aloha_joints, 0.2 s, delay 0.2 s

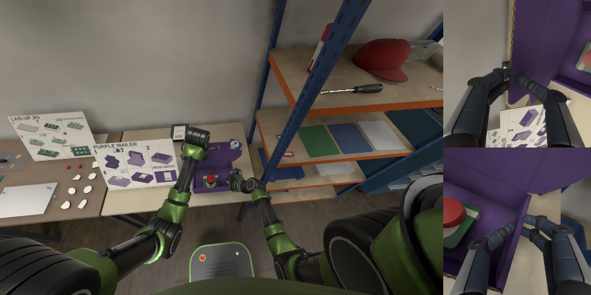R joints -5 -9 83 48 -52 25, 530 -116 70, 79 7 -61, 33 -89 32, 7, tips 0 -10 145, 12 18 146, -12 9 147. L joints -24 13 101 -2 -108 23, 604 39 278, 72 0 -70, -70 0 -72, 3, tips 0 10 144, 12 -10 146, -12 -10 146. Torso joints 817. Base. Head -6 56. Camera 104 -8 990, 56 -6 -83, -10 -99 0
[-0.416, 0.225, 1.762, -0.041, -1.893, 0.402, 0.02, 0.000, 0.010, 0.144, 0.012, -0.010, 0.146, -0.012, -0.010, 0.146, -0.093, -0.157, 1.445, 0.837, -0.903, 0.444, 0.05, 0.000, -0.010, 0.145, 0.012, 0.018, 0.146, -0.012, 0.009, 0.147, 0.817, 0.000, 0.000, 0.000, -0.104, 0.976]

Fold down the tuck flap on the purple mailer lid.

[-0.487, 0.046, 1.901, -0.131, -1.691, 0.455, 0.00, 0.000, -0.003, 0.139, 0.012, -0.001, 0.142, -0.012, 0.001, 0.142, -0.093, -0.159, 1.447, 0.837, -0.904, 0.445, 0.00, 0.000, -0.001, 0.141, 0.012, 0.012, 0.144, -0.012, -0.002, 0.142, 0.817, 0.000, 0.000, 0.000, -0.103, 0.976]
